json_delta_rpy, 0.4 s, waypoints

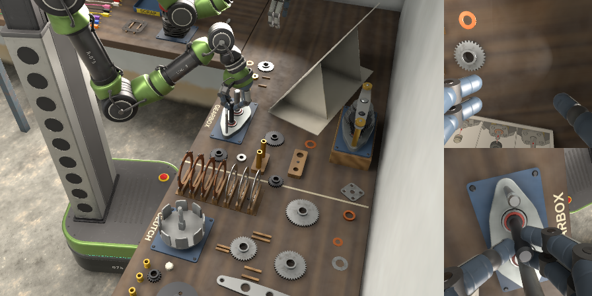R 479 -105 918, -13 4 -99, -92 36 13, 3, tips 0 -10 145, 12 11 146, -12 8 146. L 619 316 978, 0 0 -100, 42 91 0, 67, tips 0 43 145, 12 -42 147, -12 -42 147. Base. Camera 548 -1189 1863, -7 69 -72, 100 9 -1

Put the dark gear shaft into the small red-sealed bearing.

{"right": {"position": {"x": 0.3, "y": -0.5, "z": 4.4}, "rotation": {"roll": 0.0, "pitch": 0.1, "yaw": 0.5}, "grip": 0.09, "thumb": {"thumb_x": 0.0, "thumb_y": -4.8, "thumb_z": 0.3}, "index": {"index_x": 0.0, "index_y": 4.6, "index_z": 0.9}, "middle": {"middle_x": 0.0, "middle_y": 5.3, "middle_z": 0.2}}, "left": {"position": {"x": 0.1, "y": 0.0, "z": 0.1}, "thumb": {"thumb_x": 0.0, "thumb_y": 0.6, "thumb_z": 0.0}, "index": {"index_x": 0.0, "index_y": 0.1, "index_z": 0.0}, "middle": {"middle_x": 0.0, "middle_y": 0.1, "middle_z": 0.0}}, "base": {"forward": 0.1, "left": 0.0, "turn_left": 0.0}}
